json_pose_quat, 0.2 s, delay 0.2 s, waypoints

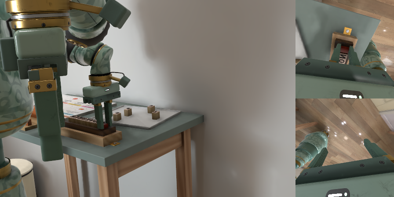R 246 -652 246, 0 0 -100, 0 -100 0, 110. L 350 2 60, 0 -1 -100, -79 -61 0, 24. Base. Camera 277 -1081 373, 19 96 -22, 98 -20 -6
{"right": {"position": [0.246, -0.652, 0.246], "rotation": [0.001, 1.000, 0.000, 0.000], "gripper": 0.110}, "left": {"position": [0.350, 0.002, 0.060], "rotation": [0.004, 0.897, -0.442, 0.004], "gripper": 0.024}, "base": [0.000, 0.000, 0.000]}

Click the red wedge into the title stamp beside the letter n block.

{"right": {"position": [0.247, -0.652, 0.245]}, "left": {"rotation": [0.004, 0.895, -0.445, 0.001], "gripper": 0.000}}
